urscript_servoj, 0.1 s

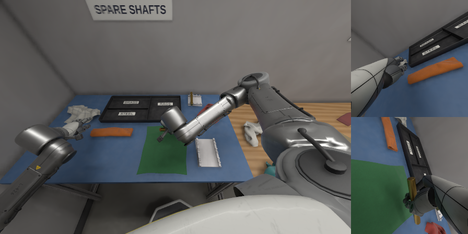R joints 68 49 -93 138 32 -92 84, 487 -123 90, -5 -33 -94, 94 31 -15, 0, tips 19 51 131, 27 56 135, 6 56 134, -12 64 131. L joints 16 51 -26 130 24 -81 50, 571 305 113, 9 0 -100, -100 1 -9, 38, tips 30 -104 102, 29 -155 105, 5 -162 115, -19 -156 105. Torso joints 832. Base. Head -18 48. Camera 131 -24 629, 63 -21 -75, -31 -95 0
servoj([1.1817, 0.8545, -1.6244, 2.4093, 0.5632, -1.6063, 1.4604]) # right
rq_move(255) # right
set_thumb([0.019, 0.051, 0.131]) # right
set_index([0.027, 0.056, 0.135]) # right
set_middle([0.006, 0.056, 0.134]) # right
set_ring([-0.012, 0.064, 0.131]) # right
servoj([0.2820, 0.8913, -0.4596, 2.2691, 0.4169, -1.4188, 0.8795]) # left
rq_move(162) # left
set_thumb([0.030, -0.104, 0.102]) # left
set_index([0.029, -0.155, 0.105]) # left
set_middle([0.005, -0.162, 0.115]) # left
set_ring([-0.019, -0.156, 0.105]) # left
set_torso([0.832])
set_base([0.000, 0.000, 0.0000])
set_head([-0.3129, 0.8382])

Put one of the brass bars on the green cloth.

servoj([1.1794, 0.7398, -1.6325, 2.4052, 0.5931, -1.7589, 1.5708]) # right
set_thumb([0.022, 0.080, 0.114]) # right
set_index([0.021, 0.038, 0.126]) # right
set_middle([0.006, 0.049, 0.129]) # right
set_ring([-0.011, 0.057, 0.128]) # right
servoj([0.2810, 0.8914, -0.4587, 2.2694, 0.4173, -1.4175, 0.8795]) # left
rq_move(161) # left
set_middle([0.005, -0.165, 0.110]) # left
set_base([0.000, 0.000, 0.0004])
set_head([-0.3104, 0.8382])
